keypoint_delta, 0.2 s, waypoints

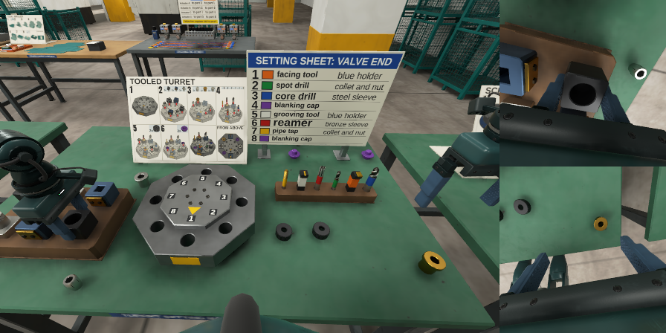R 361 282 248, 0 100 0, 100 0 3, 110. L -401 423 294, 0 100 -1, -1 -1 -100, 52. Base. Head -2 40. Camera 506, 0 65 76, 100 0 0

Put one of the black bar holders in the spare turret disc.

R501499499499501501499501501 L505419501498501511499500491 B500500499 E502496
